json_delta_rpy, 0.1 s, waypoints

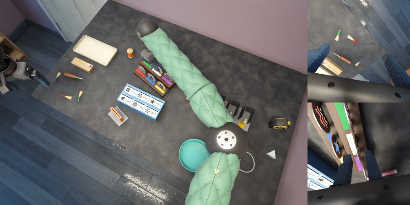R 972 -339 91, -20 -17 -97, 66 -75 0, 26. L 844 163 247, 0 0 -100, 0 100 0, 110. Camera 479 -300 885, 36 0 -93, -9 -100 -3

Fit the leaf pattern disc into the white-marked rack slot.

{"right": {"position": {"x": 0.0, "y": 0.0, "z": 8.0}, "rotation": {"roll": 0.0, "pitch": -0.1, "yaw": -0.5}}, "left": {"position": {"x": -0.1, "y": 0.6, "z": 0.0}, "rotation": {"roll": 0.0, "pitch": -0.1, "yaw": 0.0}}}
